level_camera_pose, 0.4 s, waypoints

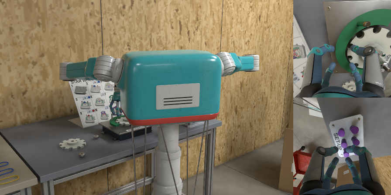R 291 495 1802, 1 100 0, 35 0 94, 29, tips 0 -22 123, 22 0 123, 0 21 123, -22 0 123. L -157 546 1738, 0 100 -2, 99 0 -16, 56, tips 0 36 123, 34 0 123, 0 -34 123, -37 0 124. Base. Camera 1494, 0 25 97, 100 0 0
R573624700501600500535500594029t500500500i500500500m500500500r500500500 L461637684500600498599500484056t500500500i500500500m500500500r500500500 B500500500

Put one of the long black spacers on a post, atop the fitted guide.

R578627726501600500575500566030 L442624670500600498600500502066t500504500i506500500m500495500r497500499
